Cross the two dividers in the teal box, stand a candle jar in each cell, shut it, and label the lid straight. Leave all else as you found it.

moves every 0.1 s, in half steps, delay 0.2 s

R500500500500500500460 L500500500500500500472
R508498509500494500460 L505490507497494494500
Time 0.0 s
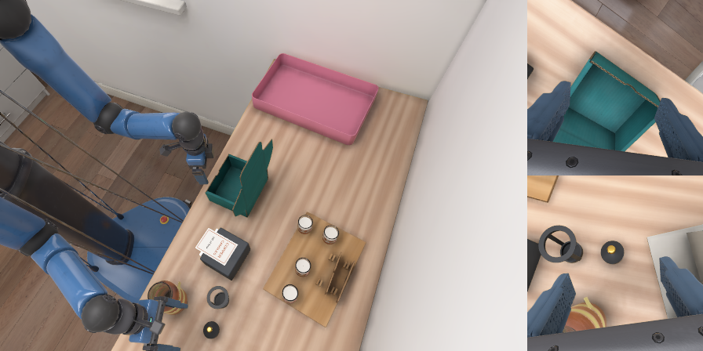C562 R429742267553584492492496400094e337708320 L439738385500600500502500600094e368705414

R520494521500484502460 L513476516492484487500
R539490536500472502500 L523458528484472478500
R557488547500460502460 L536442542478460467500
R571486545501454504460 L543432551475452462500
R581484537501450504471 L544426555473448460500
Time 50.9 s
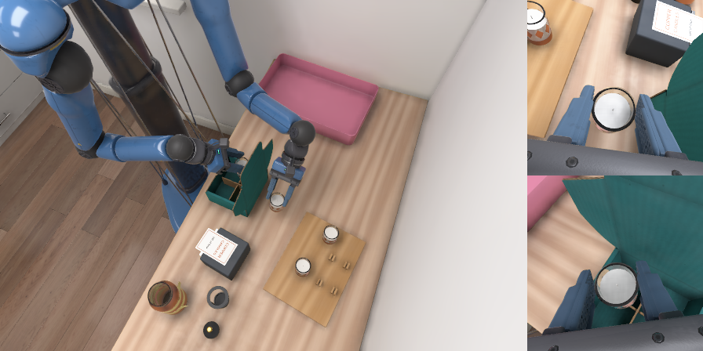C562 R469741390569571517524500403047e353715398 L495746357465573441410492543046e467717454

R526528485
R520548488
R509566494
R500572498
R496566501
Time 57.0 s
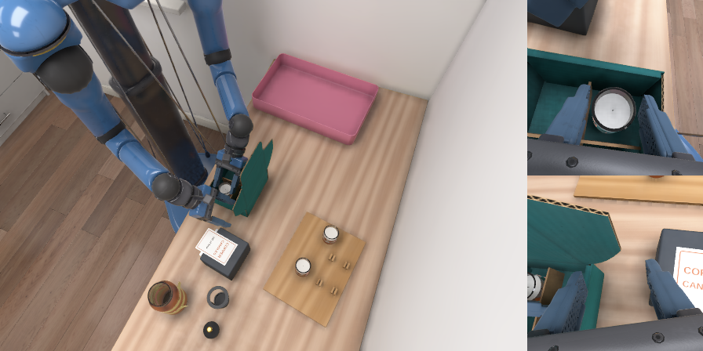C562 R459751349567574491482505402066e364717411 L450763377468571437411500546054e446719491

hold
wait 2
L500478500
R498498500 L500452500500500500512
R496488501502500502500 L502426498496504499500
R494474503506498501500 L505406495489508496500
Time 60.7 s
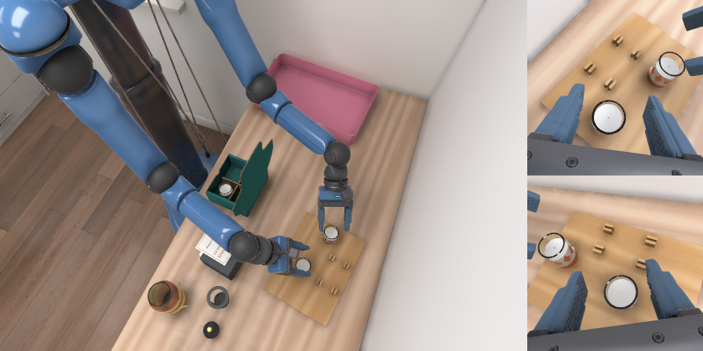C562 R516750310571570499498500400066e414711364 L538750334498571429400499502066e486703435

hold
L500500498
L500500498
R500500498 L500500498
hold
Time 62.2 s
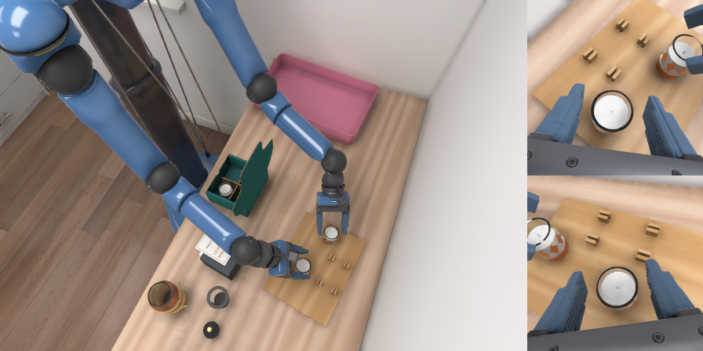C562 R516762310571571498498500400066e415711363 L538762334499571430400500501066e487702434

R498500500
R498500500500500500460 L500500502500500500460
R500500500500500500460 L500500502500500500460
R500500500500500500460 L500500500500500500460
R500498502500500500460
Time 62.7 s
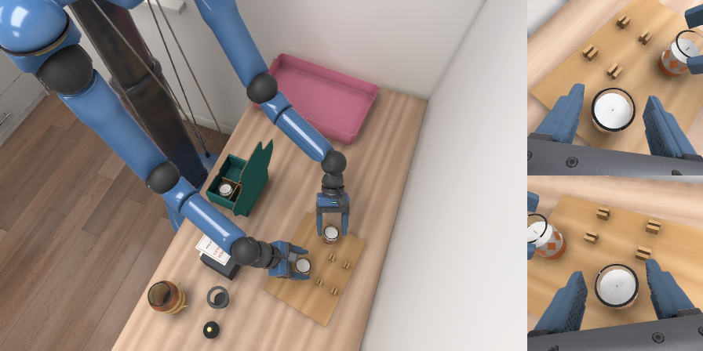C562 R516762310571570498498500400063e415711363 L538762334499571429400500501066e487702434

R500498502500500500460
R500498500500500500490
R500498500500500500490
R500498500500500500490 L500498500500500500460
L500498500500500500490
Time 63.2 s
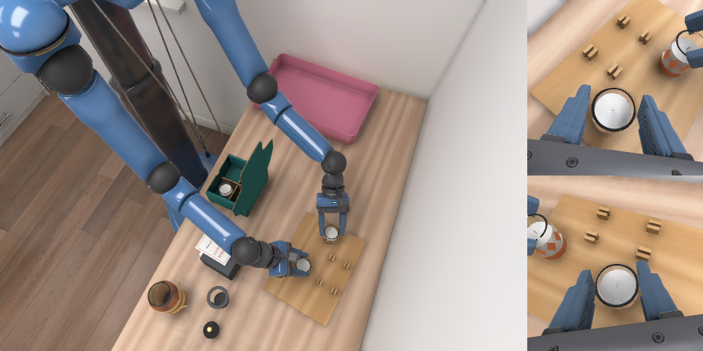C562 R516762310571571498498500400047e415711363 L538762334499571430400500501047e487702434

L498498500500500500490
L498498500500500500490
R498498500
hold
hold
hold
hold
L500498502
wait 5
L498496502
R498496502
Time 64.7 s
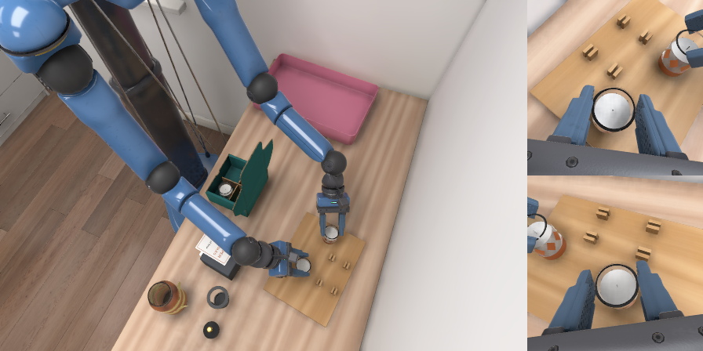C562 R516762310571571498498500400047e415711363 L538762334499571430400500501046e487702434

hold
hold
R500498500
R500496500 L500496500
R500480500 L500480500
R494460501500496500500 L503464506
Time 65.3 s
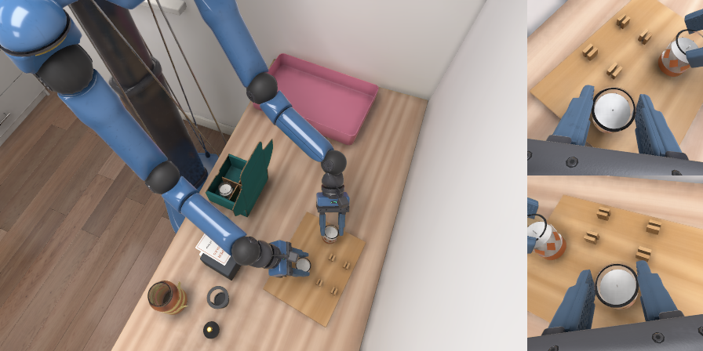C562 R516762310571571498498500400047e415711364 L538762334499571430400500501046e487702434

R471448499500484500500 L513460526500492500500
R446444495500472500500 L527464550500486500500
R426446493500462500500 L538474568498482498500
R415452490502456500500 L544482578498478498500
R415456488502454500500 L545488582500476500500
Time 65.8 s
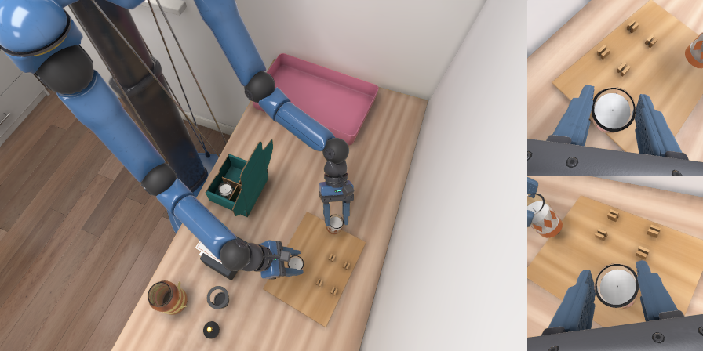C562 R506749309569571512517500402047e411711361 L544753344506571430400500492046e484708442

R421458489500458500500 L547488581500476500500
R438468493500466500500 L547488583500476500500
R459478495500478500500 L547488581500476500500
R480488499500488500500 L544488578500478500500
L539490572500480500500
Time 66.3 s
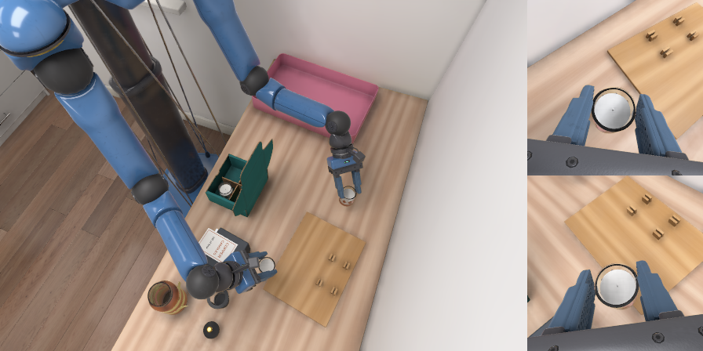C562 R487740307562571534549500413047e408709353 L557750367522571433405500469046e479713454

L532492553500484500500
L520494535500490500500
L509496517500494498500
R498498498
hold
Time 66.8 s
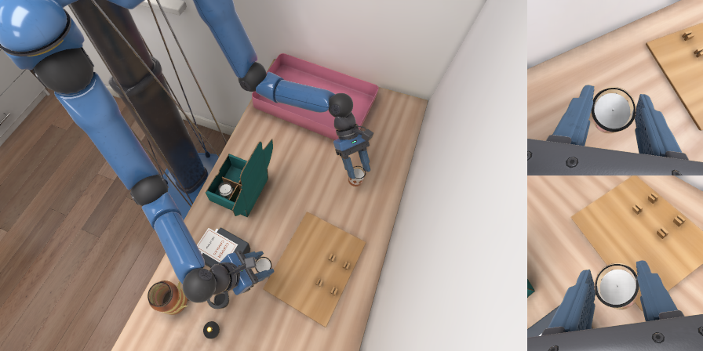C562 R487739307561571536551500414047e408709353 L564748381531571436410500457046e478715459

hold
hold
B496498502
B488493506
B480488511
B472483515
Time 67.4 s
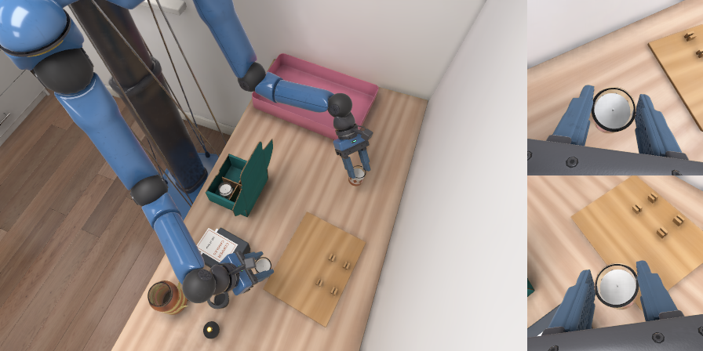C562 R486740307561571536551500414047e406709353 L564749381531571436410500457046e475715460

B466479518
B460475521
R496498501 B456473524
B453471526
B452470526
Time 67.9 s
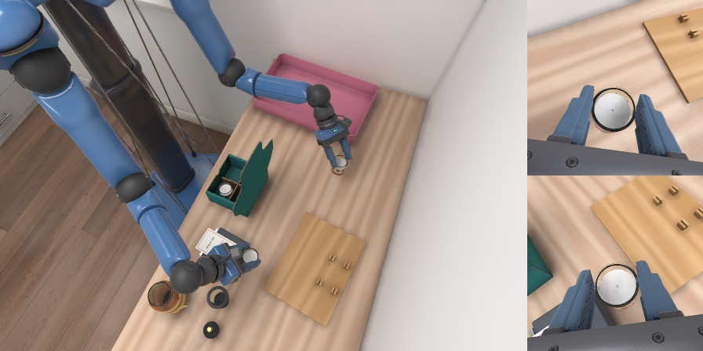C562 R474739316558571540557500418047e390709356 L546748395535571439413500451046e450715468

B451469526
B452470526
B454471526
B458474523
B462477520
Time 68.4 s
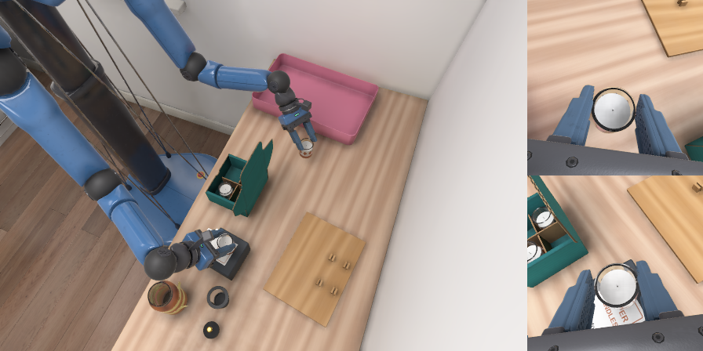C562 R454739327554571546565500424047e367709358 L518748413542570442419501442046e416715476

B468481518
B475484515
B482489510
B489494505
hold
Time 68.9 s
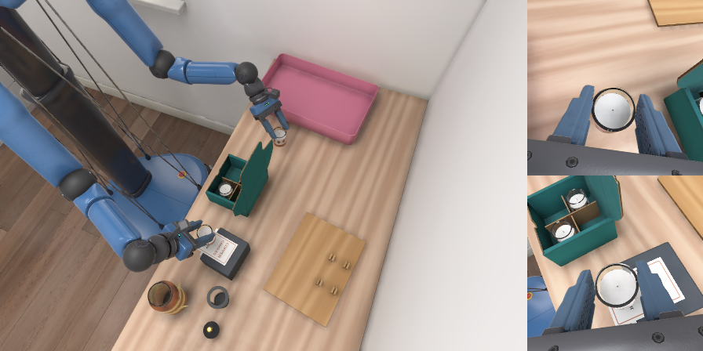C562 R441739333551571549570500429047e353709358 L498748423546570446423501436046e395715479

hold
hold
hold
hold
hold
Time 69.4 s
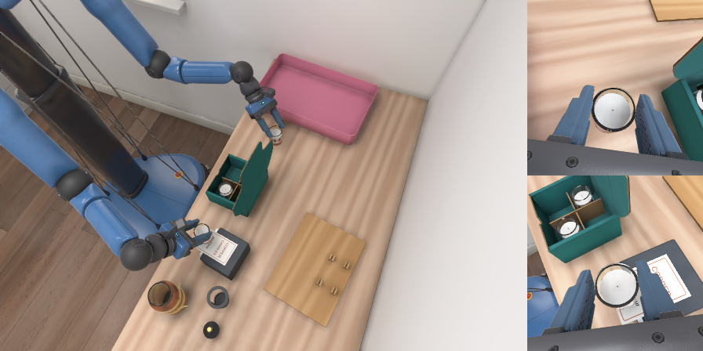C562 R441740334550571550570500429047e353709359 L498749424546571446423500436046e394715479

R501496520500496500500
R510498543500490500500
R518500568500486500500
R523500587500482500500
R523498597500478500500
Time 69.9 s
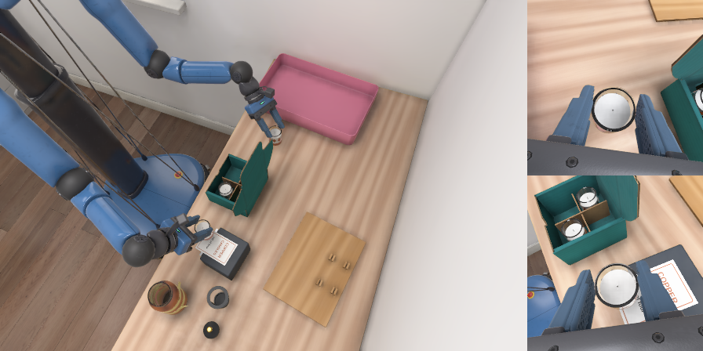C562 R442739340548571552574500433047e354709362 L497748424546571446423501436046e394715479

R523496597502478500500
R523498597502478498500
R523498597500478498500
R523500597500478500500
R523502597500478500500
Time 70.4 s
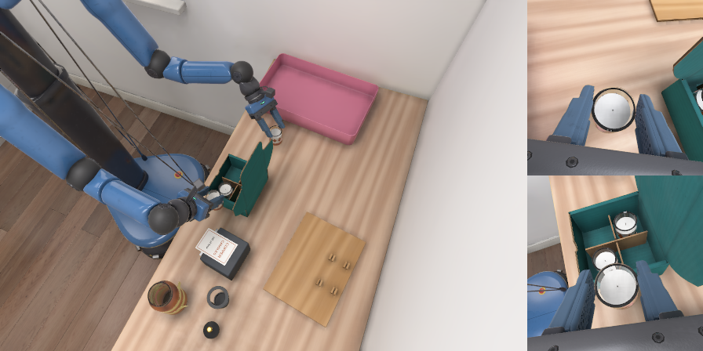C562 R448739367536571561586500449047e358710370 L497748424546571446423501436046e394715479

R522504594500480500500
R521502586502482500500
R515502564502486500500
R509502541500490500500
R503500520
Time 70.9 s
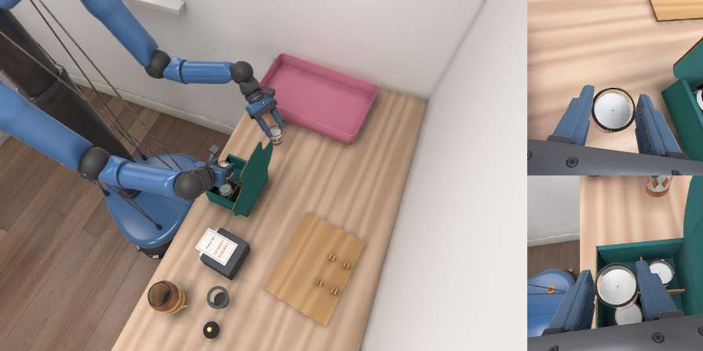C562 R455740393523570567594500467047e365707376 L497748424546571446423500436046e394715479

hold
hold
hold
hold
R511512504500498498500
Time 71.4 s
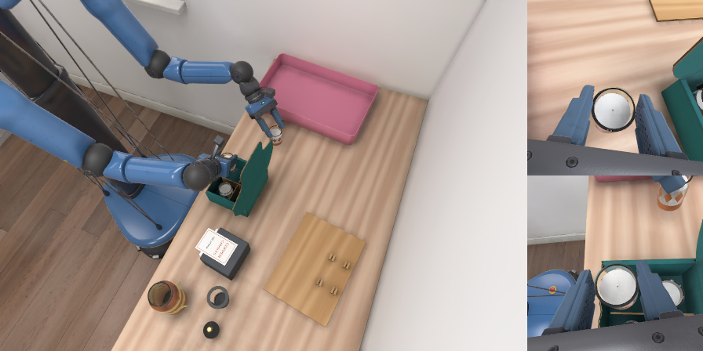C562 R456741397521571567595500470047e366707377 L497748424546571446423500436046e394715479

R522530510
R516552507
R505566503
R500568500
R500562498
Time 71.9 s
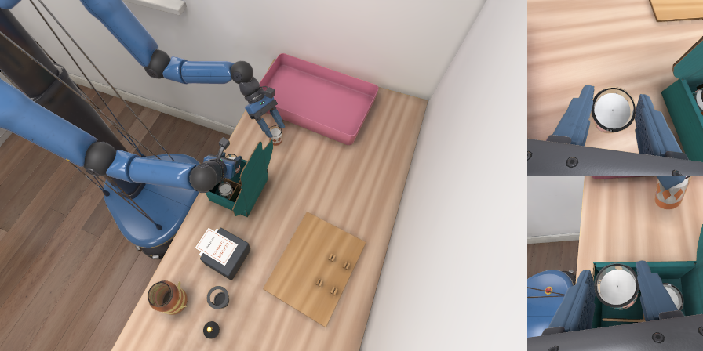C562 R459750398521570568596500471047e369705377 L497748424546571446423500436046e394715479

R498546498
R498530500500500500510
R498514500500500500507
hold
R500498500
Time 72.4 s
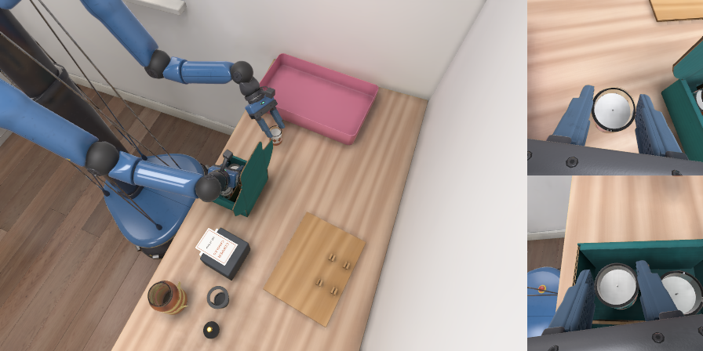C562 R459763398521570568596500471047e371704377 L497748424546571446423500436046e394715479

hold
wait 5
R500500500
hold
hold
hold
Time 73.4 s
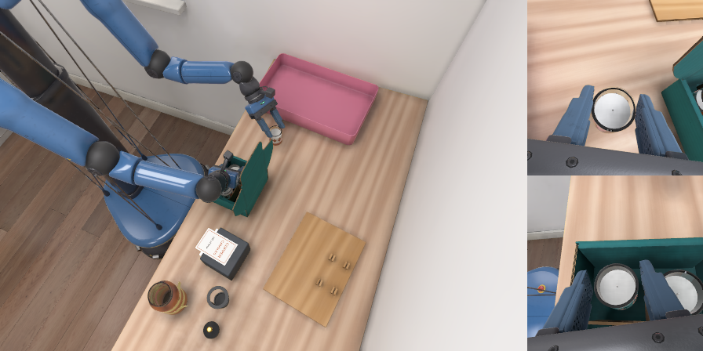C562 R459763398521570568596500470054e371704377 L497748424546571446423500436046e394715479

R500480500 L484486493500502500500
R500460500498500500486 L469472483500506500500
R495444493497494494500 L449466466500510500500
R487438484493484485500 L438466448500514500500
R475448462486466466500 L435478430500514500500
R465460439477448451500 L437490420500514500500
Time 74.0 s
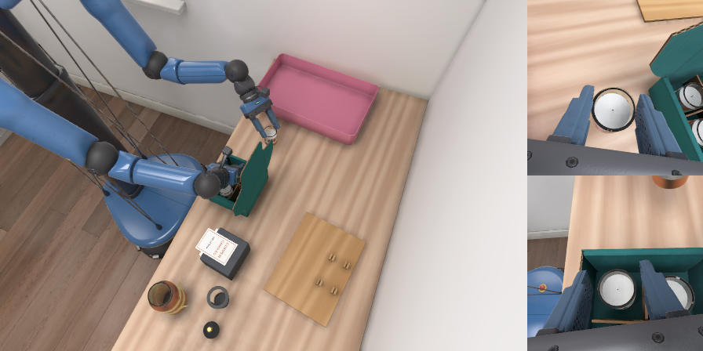C562 R458754397521571567596496474053e368706377 L489743418543571443420500440046e389717478

R461470430474440444500 L441496415498514500500
R461472428473438440500 L442498415498514500500
R459474430471438440500 L446500414500514500500
R460472432471438440500 L448500414500512500500
R460472432472438442500 L451498417498512500500
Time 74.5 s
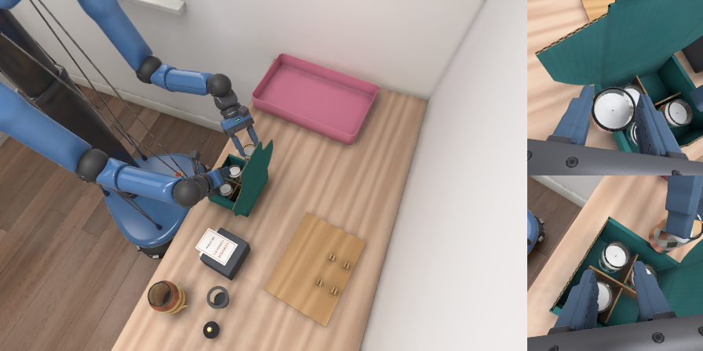C562 R449744379525574562581449528040e359710373 L472741395535571438413500451046e386717473

R461472430472438442500 L456496422498512500500
R464474433472440444500 L467498441500510500500
R467474441475444448500 L479498461500506500500
R474480456481458461500 L489498482
R483486471487472474500 L495498497
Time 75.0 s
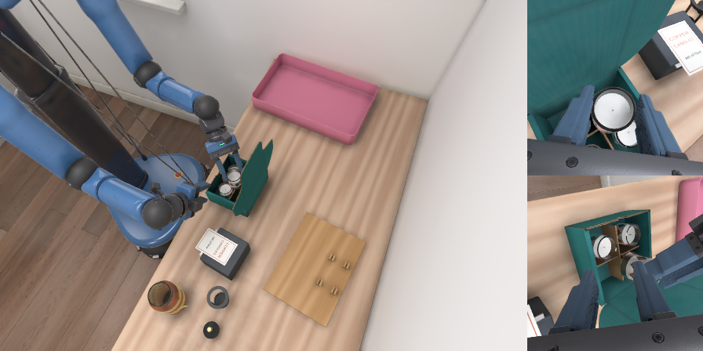C562 R438736360532574559515435574040e353711367 L461741375528571435408500461046e387715466

R492492487494486487500
R498498498497496496500 L500498502
R500500500
hold
hold
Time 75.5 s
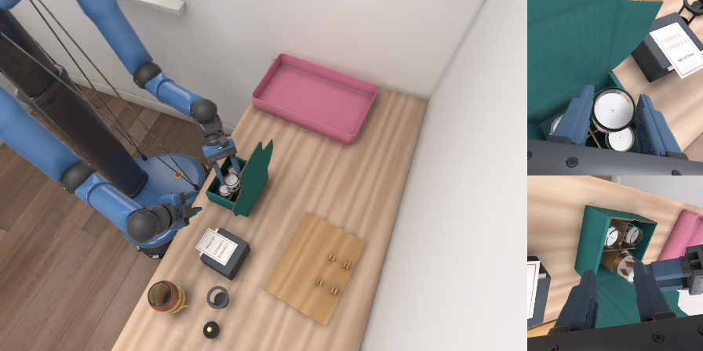C562 R435734355534573559490441580040e352711366 L460741374528570435408500461046e387715466

hold
hold
L500500500
hold
L500498500
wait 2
